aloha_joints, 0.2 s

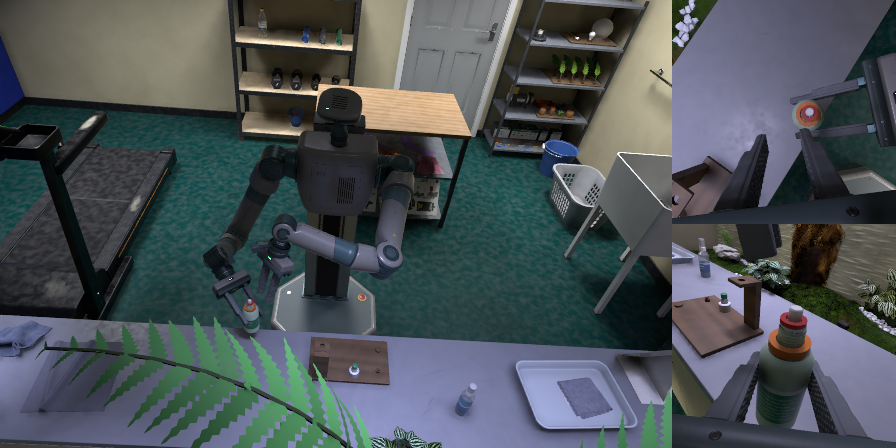R joints -2 23 14 125 -113 68 -34, 560 -256 128, 69 62 -38, 67 -74 0, 53. L joints 80 -5 -70 93 -114 98 42, 557 -210 251, 22 -23 -95, -75 -66 -2, 39. Torso joints 685. Base. Camera 1502 -27 1388, -76 2 -65, -3 100 7
[1.389, -0.091, -1.229, 1.624, -1.995, 1.710, 0.738, 0.31, -0.038, 0.409, 0.237, 2.181, -1.965, 1.181, -0.586, 0.41, 0.685, 0.000, 0.000, 0.000]

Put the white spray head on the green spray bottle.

[1.378, 0.025, -1.230, 1.644, -1.932, 1.723, 0.586, 0.31, -0.039, 0.410, 0.238, 2.182, -1.964, 1.180, -0.587, 0.33, 0.685, 0.000, 0.000, 0.000]
